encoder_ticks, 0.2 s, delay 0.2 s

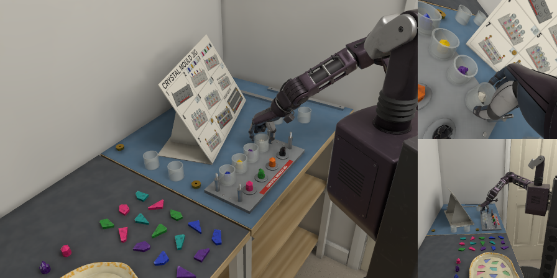R joints 108 28 -124 109 65 -33 52, 493 9 47, 0 0 -100, 69 72 0, 27, tips 13 13 104, 12 67 105, 5 38 53, -8 36 47, -18 35 43. Torso joints 614. Base. Camera -375 555 759, 76 -32 -57, -42 -90 -6
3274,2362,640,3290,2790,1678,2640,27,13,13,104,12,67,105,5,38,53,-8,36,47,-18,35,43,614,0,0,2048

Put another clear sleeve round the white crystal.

3273,2362,640,3289,2790,1678,2640,35,14,8,105,13,72,105,5,38,52,-8,36,46,-18,35,43,614,0,0,2048
